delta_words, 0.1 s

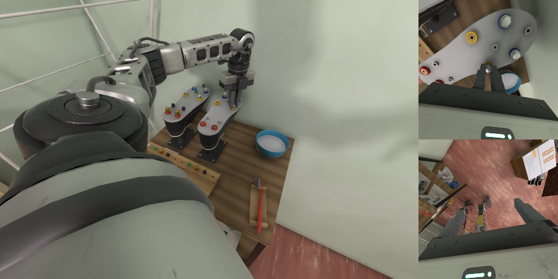R 431 267 -131, 0 100 0, 53 0 -85, 110. L 93 352 561, 0 100 0, 92 0 39, 12. Base. Head 58 44. Camera 530, 0 70 72, 100 0 0

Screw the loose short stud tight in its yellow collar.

R right 0 L up 1 cw 27 close 12 B500500500
